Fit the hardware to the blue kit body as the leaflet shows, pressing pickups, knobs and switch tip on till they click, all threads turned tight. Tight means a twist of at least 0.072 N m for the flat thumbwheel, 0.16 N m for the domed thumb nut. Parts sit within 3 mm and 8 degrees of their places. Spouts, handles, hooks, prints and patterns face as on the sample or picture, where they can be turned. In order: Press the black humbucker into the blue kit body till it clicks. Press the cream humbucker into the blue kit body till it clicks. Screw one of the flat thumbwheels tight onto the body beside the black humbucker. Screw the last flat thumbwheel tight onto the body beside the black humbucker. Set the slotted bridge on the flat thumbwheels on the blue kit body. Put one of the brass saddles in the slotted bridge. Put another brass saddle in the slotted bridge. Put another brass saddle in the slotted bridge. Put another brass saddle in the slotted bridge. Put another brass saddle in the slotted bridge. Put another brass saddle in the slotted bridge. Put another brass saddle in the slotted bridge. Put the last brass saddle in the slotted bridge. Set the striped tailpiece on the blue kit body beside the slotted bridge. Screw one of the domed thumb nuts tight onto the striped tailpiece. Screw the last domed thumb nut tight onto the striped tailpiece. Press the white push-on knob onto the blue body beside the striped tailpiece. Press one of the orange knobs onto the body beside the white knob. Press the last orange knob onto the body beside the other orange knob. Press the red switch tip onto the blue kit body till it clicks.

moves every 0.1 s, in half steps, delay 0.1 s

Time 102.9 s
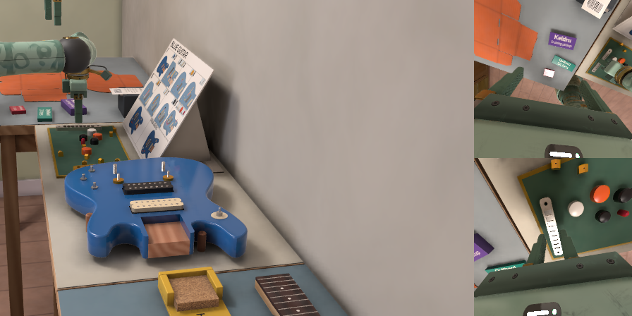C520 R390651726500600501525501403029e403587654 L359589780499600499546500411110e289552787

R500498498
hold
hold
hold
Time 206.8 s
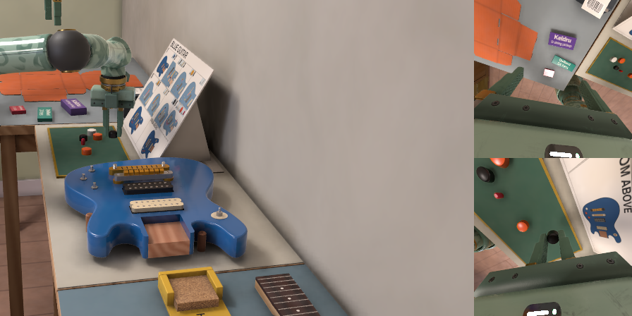C520 R430641666500600501598499518022e413572594 L359589780499600499546499411110e289552787

R570474399500432500500
R570474399498432500500
R570474399498432500500
R570476399498432500500
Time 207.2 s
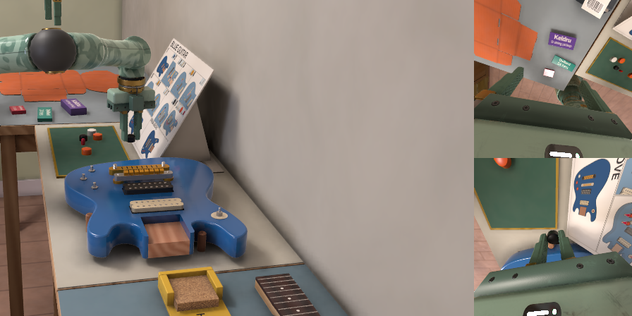C520 R443637648500600501582499557022e409571583 L359589780499600499546500411110e289552787

R570476399498432500500
R569480403498434498500
R564486411498440498500
R551504427498450500500
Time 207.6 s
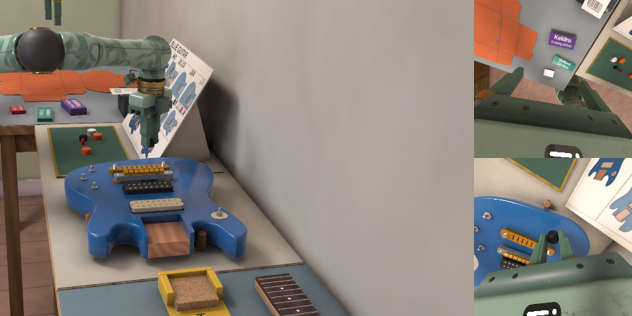C520 R457632628500600501547499588022e406570576 L359589780499600499546500411110e289552787

R536518448498460500500
R519524474498474498500
R507518491500488498500
R500508500
